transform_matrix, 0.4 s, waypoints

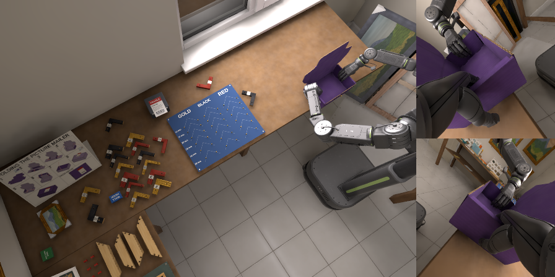R 512 -107 786, 0 16 -99, -2 99 16, 13, tips 13 35 103, 18 60 105, 3 61 104, -11 62 102, -23 63 91. L 506 137 777, 0 6 -100, -9 99 6, 50, tips 13 -8 104, 18 -70 106, 4 -70 105, -11 -71 102, -23 -73 92. Base. Camera 121 1124 2444, 28 -16 -95, -51 -86 -1
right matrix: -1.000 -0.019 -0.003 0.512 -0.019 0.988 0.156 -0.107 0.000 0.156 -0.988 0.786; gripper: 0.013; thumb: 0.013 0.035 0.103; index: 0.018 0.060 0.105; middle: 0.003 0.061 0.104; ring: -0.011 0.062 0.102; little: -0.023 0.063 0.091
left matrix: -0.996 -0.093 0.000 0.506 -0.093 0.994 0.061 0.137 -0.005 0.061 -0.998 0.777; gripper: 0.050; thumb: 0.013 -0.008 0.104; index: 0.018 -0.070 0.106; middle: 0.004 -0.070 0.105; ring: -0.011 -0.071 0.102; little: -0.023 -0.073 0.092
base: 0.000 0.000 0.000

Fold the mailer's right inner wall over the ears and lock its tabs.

right matrix: -1.000 -0.019 -0.002 0.512 -0.019 0.996 0.085 -0.102 0.001 0.085 -0.996 0.786; gripper: 0.019; thumb: 0.013 0.032 0.103; index: 0.018 0.063 0.105; middle: 0.004 0.064 0.104; ring: -0.010 0.065 0.102; little: -0.023 0.066 0.091
left matrix: -0.996 -0.092 -0.007 0.505 -0.092 0.991 0.093 0.140 -0.002 0.093 -0.996 0.764; gripper: 0.053; index: 0.017 -0.071 0.106; middle: 0.004 -0.075 0.107
